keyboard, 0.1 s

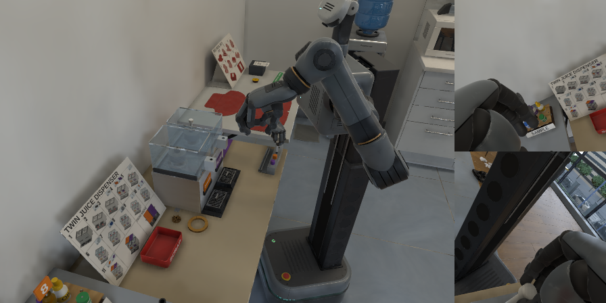R 273 997 1453, 3 100 -6, 47 -7 -88, 14, tips 17 31 123, 25 62 124, 6 60 124, -13 40 59. L 78 432 688, -9 100 0, 100 9 0, 34, tips 16 -21 123, 26 -72 125, 6 -72 124, -13 -40 67. Base. Camera 1115, 0 59 81, 100 -1 0

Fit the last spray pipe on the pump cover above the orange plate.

R> a8 r5 x14 middle 0 -1 1 ring 0 1 -1
